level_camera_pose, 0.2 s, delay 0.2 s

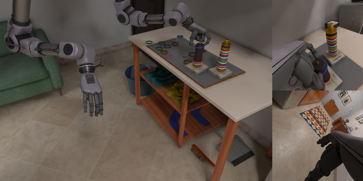R -203 598 714, -19 97 -15, 49 -3 -87, 96, tips 15 -12 123, 26 105 124, 5 106 125, -16 106 122, -40 102 103. L 332 549 1136, 6 94 -33, -96 -3 -28, 26, tips 14 -18 109, 23 -74 109, 5 -44 65, -12 -42 59, -28 -40 53. Base. Camera 1363, -2 59 80, 100 4 0
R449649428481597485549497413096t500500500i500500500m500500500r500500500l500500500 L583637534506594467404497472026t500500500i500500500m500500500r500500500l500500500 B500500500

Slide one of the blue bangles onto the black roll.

L583642533511581442404493473012t501496499i500503499
